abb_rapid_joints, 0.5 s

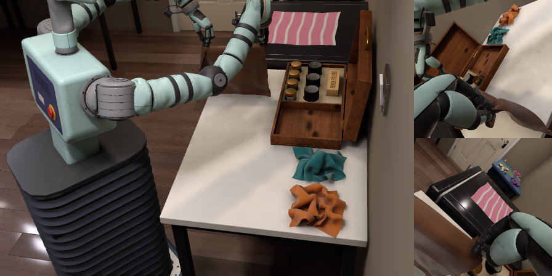R joints 79 17 -10 54 72 -101 16, 684 -85 219, 0 0 -100, 78 63 0, 0, tips 12 47 99, 18 36 101, 3 47 106. L joints 89 54 -67 91 120 -68 5, 544 66 218, 0 0 -100, -38 93 0, 0, tips 11 -38 103, 18 -46 106, 4 -43 105. Torso joints 242. Base. Camera -298 -1332 1087, 39 68 -62, 82 -56 -10
T_ROB_R: MoveAbsJ [78.6,17.3,-10.1,53.8,71.9,-100.5,16.2], vmax, fine, tool0;
T_ROB_R: g_MoveTo 0.0;
T_ROB_R: Set_thumb [12.3,47.1,98.7];
T_ROB_R: Set_index [17.8,36.1,100.7];
T_ROB_R: Set_middle [3.3,47.3,106.2];
T_ROB_L: MoveAbsJ [89.4,53.8,-67.3,91.4,120.1,-67.6,5.3], vmax, fine, tool0;
T_ROB_L: g_MoveTo 0.0;
T_ROB_L: Set_thumb [11.3,-38.2,103.2];
T_ROB_L: Set_index [18.4,-45.6,106.2];
T_ROB_L: Set_middle [3.9,-42.9,104.6];
Set_torso [241.6];
Set_base [0.0,0.0,0.0];

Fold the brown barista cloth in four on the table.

T_ROB_R: MoveAbsJ [66.9,19.7,-9.7,68.7,73.8,-104.1,19.8], vmax, fine, tool0;
T_ROB_R: Set_thumb [16.0,60.1,90.1];
T_ROB_R: Set_index [15.9,28.1,96.1];
T_ROB_R: Set_middle [4.0,35.7,99.7];
T_ROB_L: MoveAbsJ [86.4,52.1,-70.0,98.6,110.0,-61.4,12.2], vmax, fine, tool0;
T_ROB_L: Set_thumb [16.1,-64.3,88.1];
T_ROB_L: Set_index [16.1,-24.0,94.6];
T_ROB_L: Set_middle [4.2,-33.5,99.3];
